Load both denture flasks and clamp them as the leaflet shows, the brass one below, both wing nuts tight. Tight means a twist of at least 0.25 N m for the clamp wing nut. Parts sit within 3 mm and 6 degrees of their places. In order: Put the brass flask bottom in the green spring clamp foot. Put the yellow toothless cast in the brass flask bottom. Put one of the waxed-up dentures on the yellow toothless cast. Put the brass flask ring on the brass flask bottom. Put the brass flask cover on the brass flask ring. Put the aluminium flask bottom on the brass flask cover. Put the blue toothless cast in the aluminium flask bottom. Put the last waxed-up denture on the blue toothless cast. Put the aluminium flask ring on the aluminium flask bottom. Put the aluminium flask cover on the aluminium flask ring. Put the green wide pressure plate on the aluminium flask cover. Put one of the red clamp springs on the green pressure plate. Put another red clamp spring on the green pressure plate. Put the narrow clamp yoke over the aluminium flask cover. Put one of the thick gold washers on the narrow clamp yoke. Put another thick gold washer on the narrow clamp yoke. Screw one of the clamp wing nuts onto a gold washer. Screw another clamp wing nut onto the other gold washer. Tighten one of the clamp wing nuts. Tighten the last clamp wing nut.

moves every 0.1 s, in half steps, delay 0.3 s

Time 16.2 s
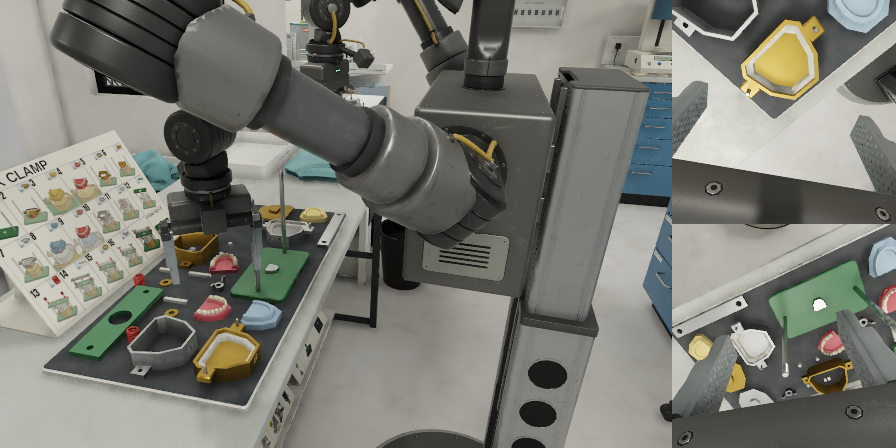C525 R494565483500600500448500415075e522480542 L455603410500600500591500540110e457511354

R491582596500572500500 L503566492500480500500e474560501
R491582596500572500500 L500536496500490500500e484544496
R491582598502574500500 L500516500e491532491
R491582598502574500500 L500504502e496514498
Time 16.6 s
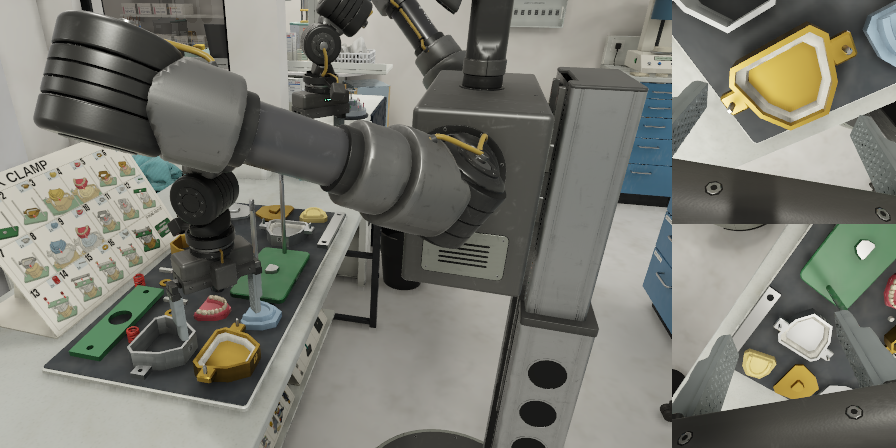C525 R492580500500600500416500446075e519488554 L455620408500600500580500560110e452520355

R489582597502572500500
R489582597500572500500
R489582597502572502500
R489582595502572502500e518590571
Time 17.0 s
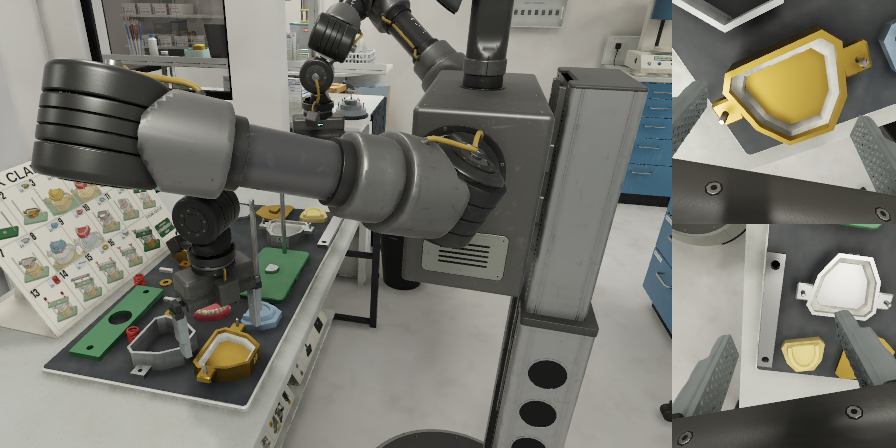C525 R490597520501600500400501494075e518500568 L455626408501600500578500563110e449527355

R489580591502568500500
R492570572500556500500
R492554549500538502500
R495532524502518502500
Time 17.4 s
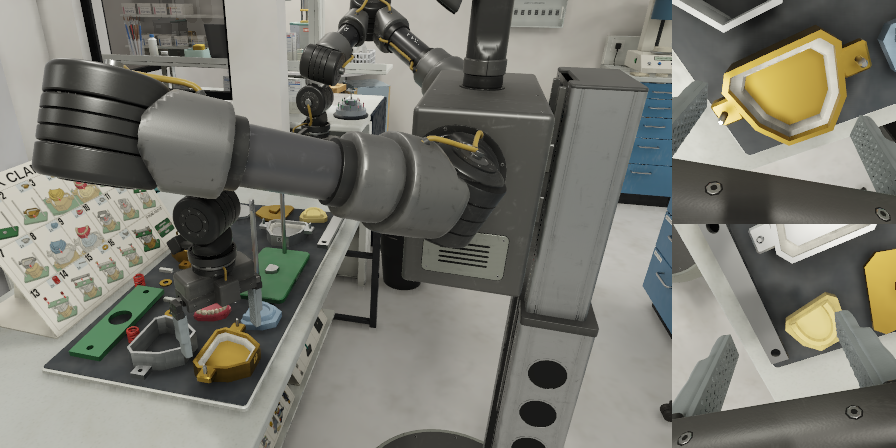C525 R488615541500600500412501548075e522520585 L455626408500600500578500563110e449527355

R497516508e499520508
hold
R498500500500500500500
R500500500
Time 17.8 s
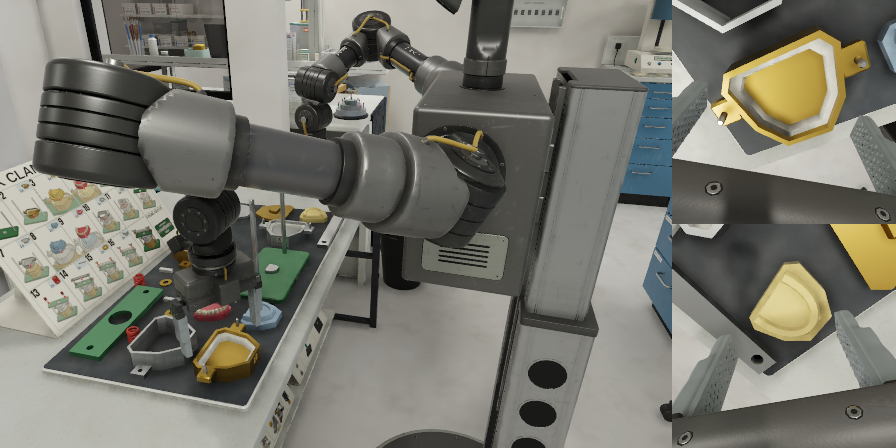C525 R487625550500600500426500567075e523527589 L455625408500600500578500563110e449527355

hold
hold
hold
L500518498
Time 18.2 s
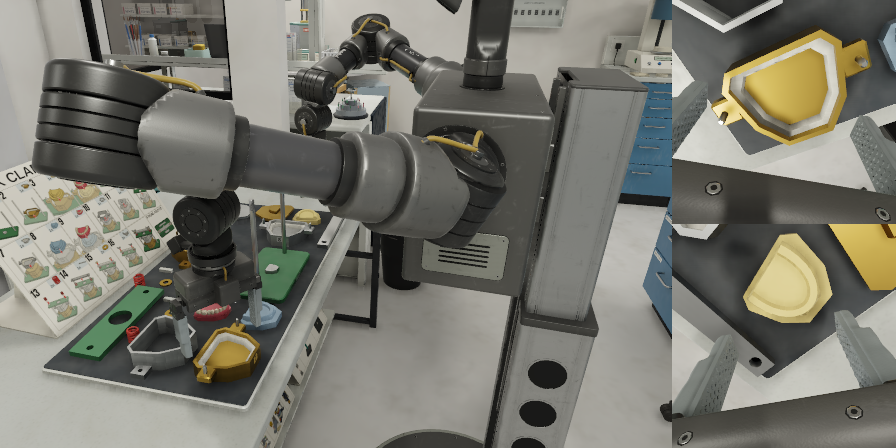C525 R486626550500600500426500567075e523528590 L455626408501600500578500563110e449527355

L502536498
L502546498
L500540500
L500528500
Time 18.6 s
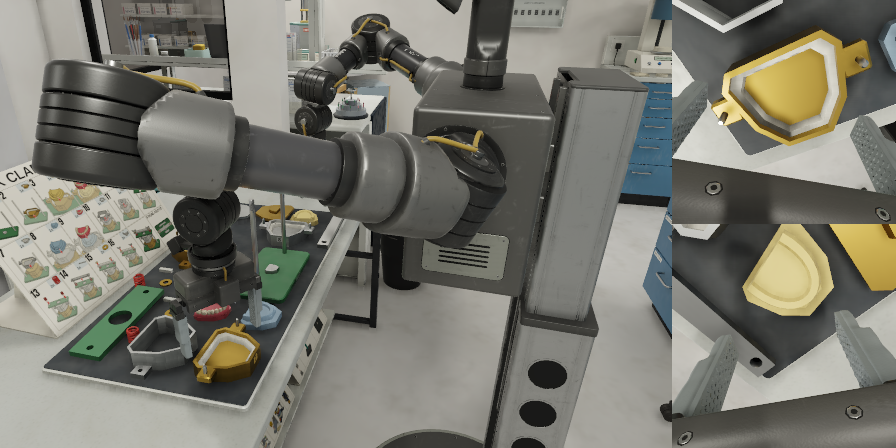C525 R487626550500600500426500567075e523528590 L455628408500600500578500563110e448530355

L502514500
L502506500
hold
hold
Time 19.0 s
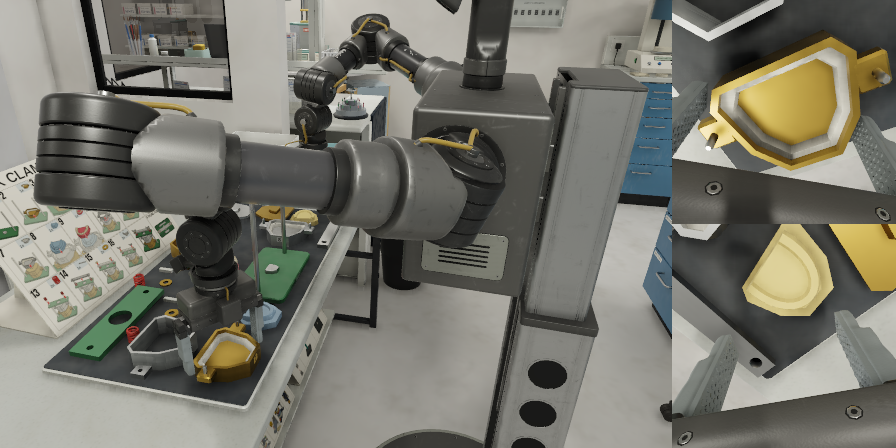C525 R486626550500600500426500567075e523528590 L455634408501600500578500563110e447534356

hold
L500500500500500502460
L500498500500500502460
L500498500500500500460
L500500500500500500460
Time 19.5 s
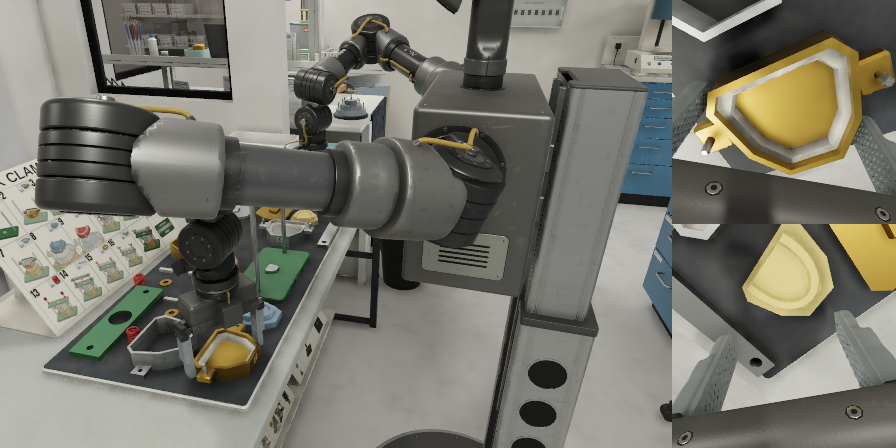C525 R486626550500600500426500567075e523528590 L455635408500600500578500563110e447535356

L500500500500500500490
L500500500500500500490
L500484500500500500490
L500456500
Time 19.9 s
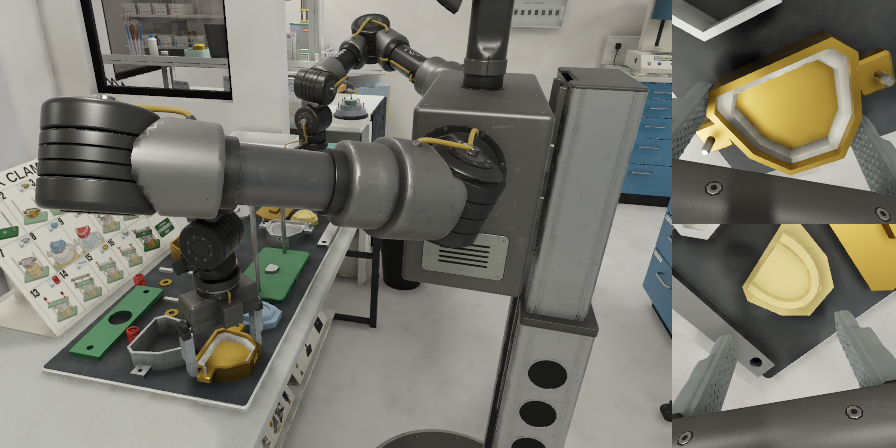C525 R486626550500600500426500567075e523528590 L455635408500600500578500563103e446535356

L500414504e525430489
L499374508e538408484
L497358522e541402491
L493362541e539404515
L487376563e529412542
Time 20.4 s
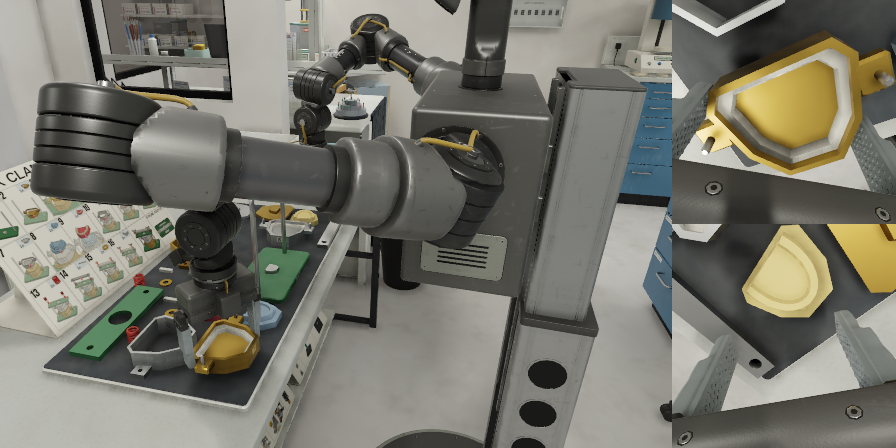C525 R486626550501600500426500567075e523528589 L455628408500600500578500563103e449529355

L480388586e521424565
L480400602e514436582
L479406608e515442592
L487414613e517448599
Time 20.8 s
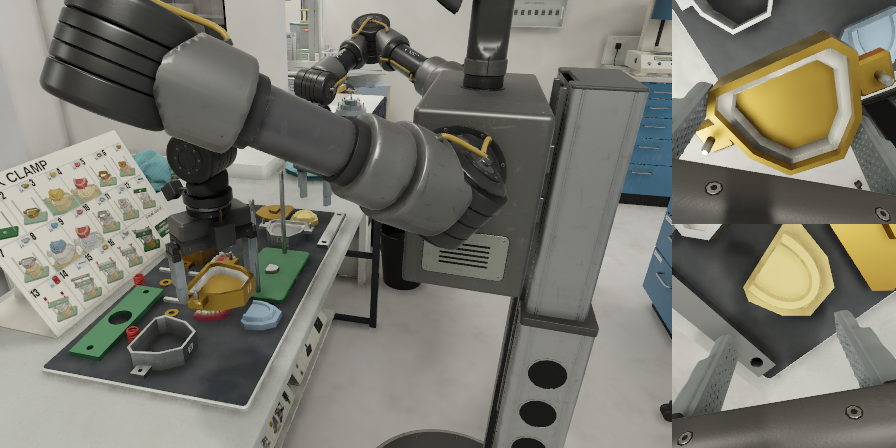C525 R486626550500600500426500567075e523528589 L453600417500600499578500563103e456507361

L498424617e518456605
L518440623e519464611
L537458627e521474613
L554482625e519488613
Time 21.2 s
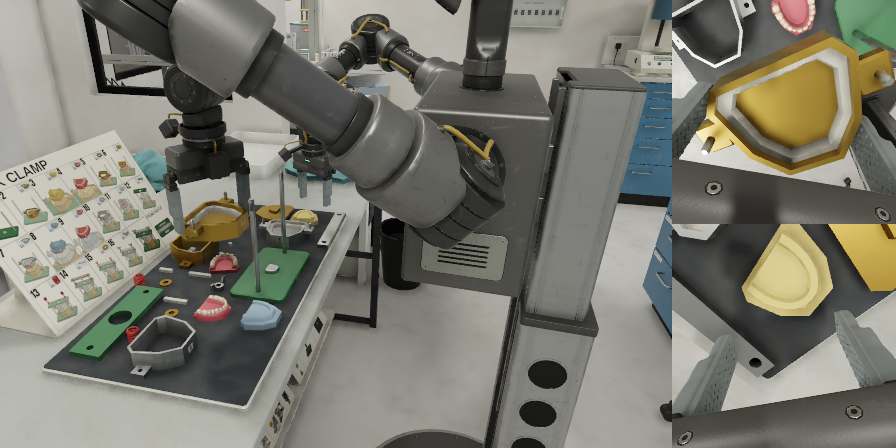C525 R486626550500600500426500567075e523528589 L449583438500600499578500563103e459497381

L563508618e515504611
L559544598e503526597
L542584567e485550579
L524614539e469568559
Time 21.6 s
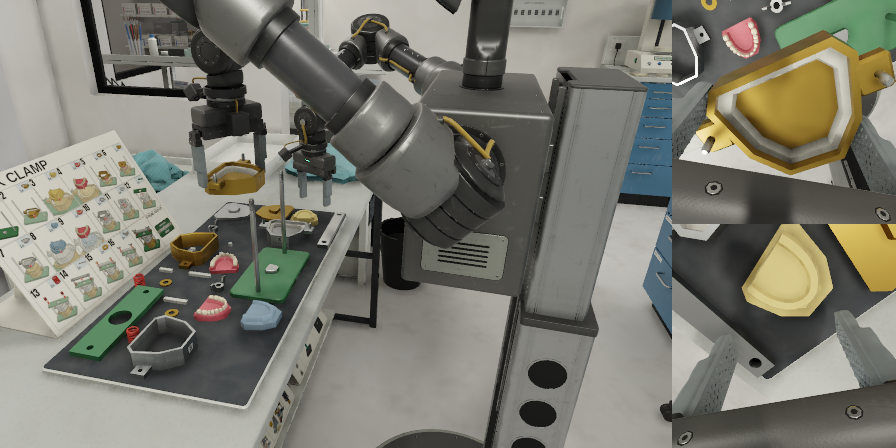C525 R486626550500600500426500567075e523528589 L457577463500600499578501563103e463495405

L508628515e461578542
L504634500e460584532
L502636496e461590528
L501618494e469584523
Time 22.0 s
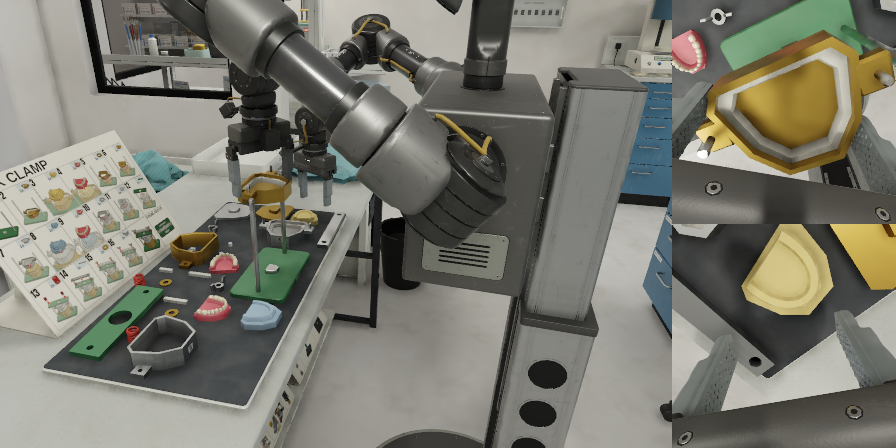C525 R486626550500600500426500567075e523528589 L465595476500600499578501563103e458507419

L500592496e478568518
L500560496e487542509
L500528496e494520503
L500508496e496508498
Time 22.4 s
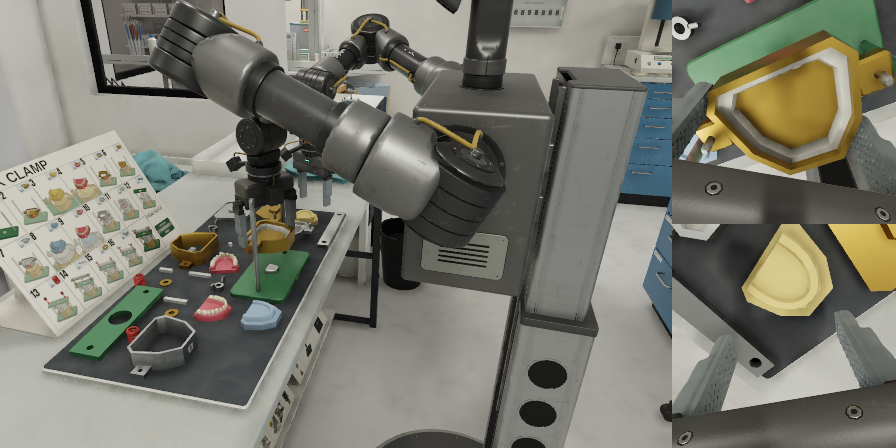C525 R486626550500600500426500567075e523528589 L465621477500600499578500563103e452524424

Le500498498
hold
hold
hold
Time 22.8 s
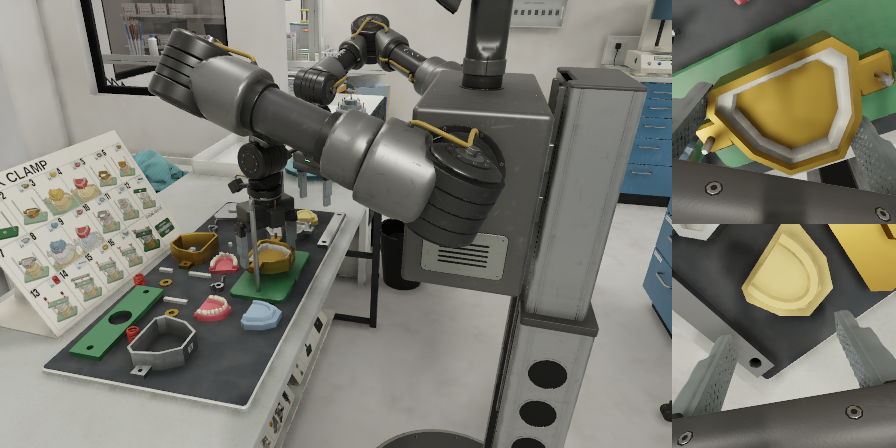C525 R486626550500600500426500567075e523528590 L465628476500600499578500563103e451527425

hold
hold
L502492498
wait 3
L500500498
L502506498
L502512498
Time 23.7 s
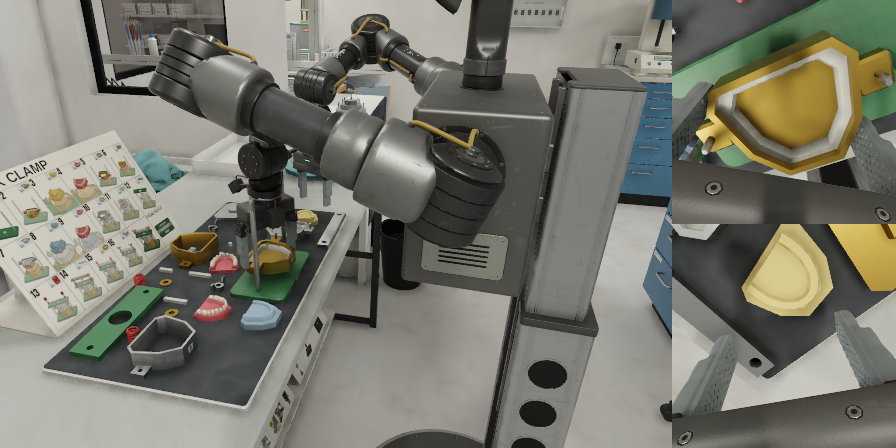C525 R486626550500600500426500567075e523528589 L465628476500600499578500563103e451527425

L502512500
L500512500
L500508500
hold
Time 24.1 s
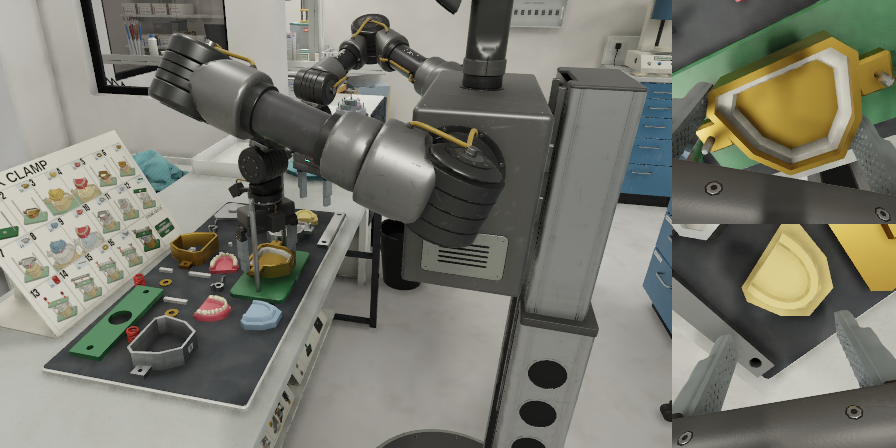C525 R486626550500600500426500567075e523528589 L465631476500600499578500563103e451529425

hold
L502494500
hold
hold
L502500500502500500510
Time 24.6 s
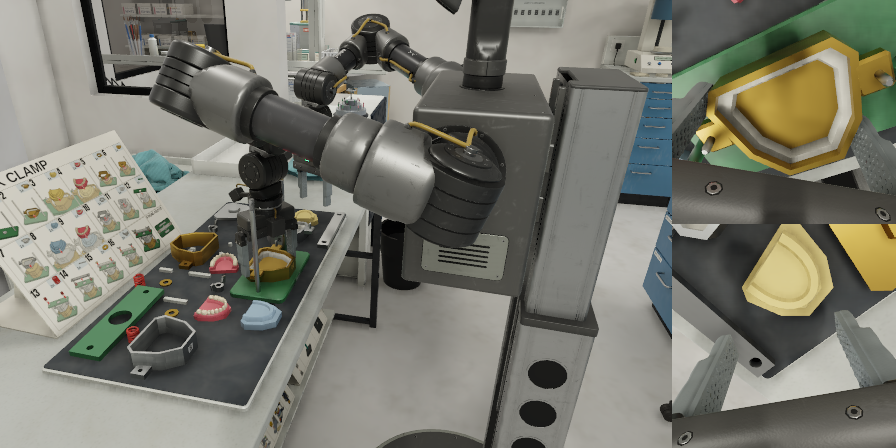C525 R486626550500600500426500567075e523528589 L465632476500600499578500563103e450530426

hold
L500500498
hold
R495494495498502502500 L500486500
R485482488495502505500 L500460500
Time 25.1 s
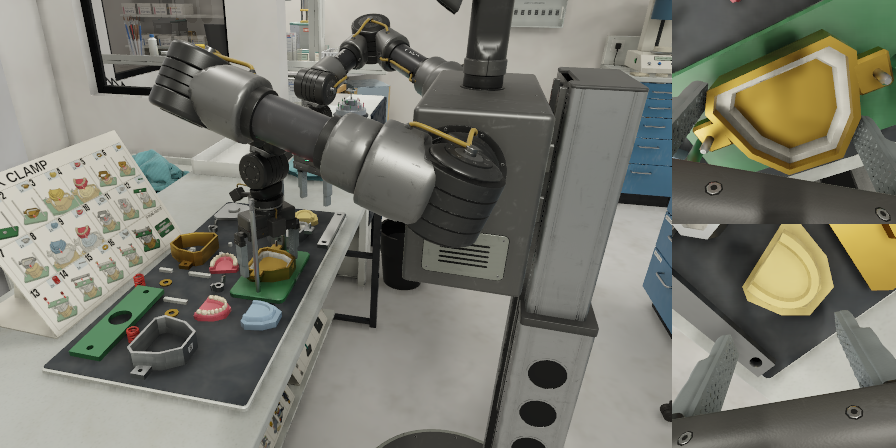C525 R487626550500600500426500567075e523528590 L465632476500600500578500563110e450531425

R476482483493504507500 L500426498
R474500481491504507500 L500398496e521424478
R478514483493504507500 L491384491498496500500e524414467
R489514491 L472386479498490500500e520420452
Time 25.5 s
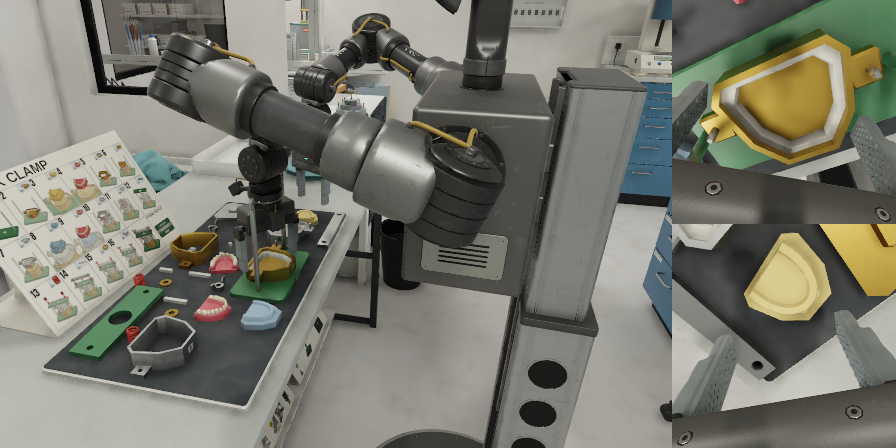C525 R484623548497600497427500568075e524527590 L465625476500600500578500563110e451525423

L448412460500482498500e506446434
R500500498 L426450441500474498500
L413484421500468500500
L412508413500466500500
